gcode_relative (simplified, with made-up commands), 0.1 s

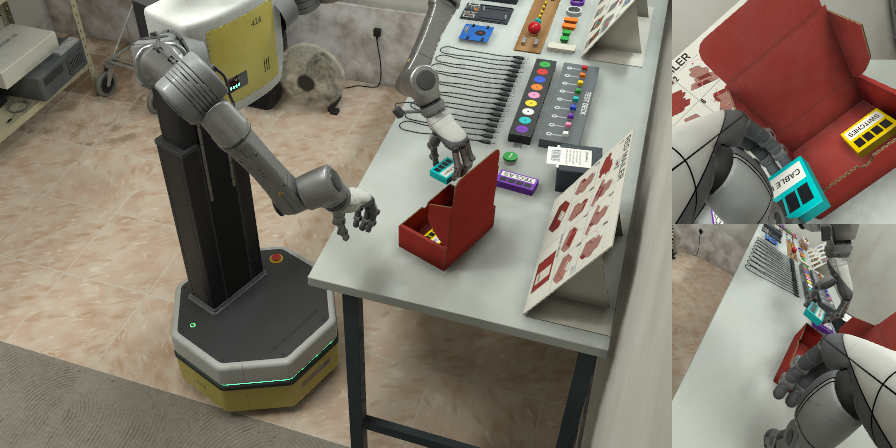R 554 -118 977, 0 0 -100, 1 100 0, 32, tips 15 27 134, 24 74 136, 6 75 135, -11 75 131. L 577 225 949, -1 0 -100, -100 6 1, 51, tips 13 -15 134, 25 -82 136, 6 -82 135, -12 -82 132. Base. Camera 1472 -1158 2240, -51 54 -67, 76 65 -4

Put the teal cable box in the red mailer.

T1 G91 G1 X0.0 Y0.0 Z0.0 A0.0 B0.0 C0.0 S31.9
T2 G91 G1 X7.7 Y-20.1 Z-1.2 A0.3 B0.0 C0.8 S36.3
